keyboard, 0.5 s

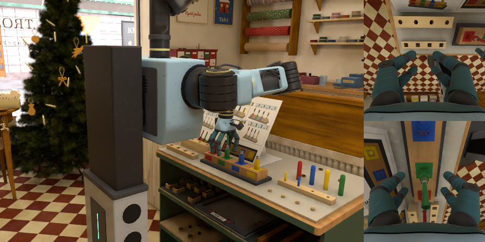R 176 400 1219, 0 100 0, -79 -1 -61, 73, tips 19 -45 131, 19 44 131, -19 44 131, -19 -44 131. L 15 287 1379, 0 100 -1, 61 -1 -79, 30, tips 18 23 131, 19 -23 131, -19 -23 131, -19 23 131. Base. Camera 481, 0 23 97, 100 -1 0

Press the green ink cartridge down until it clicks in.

R> a1 f12 s2 L> x1
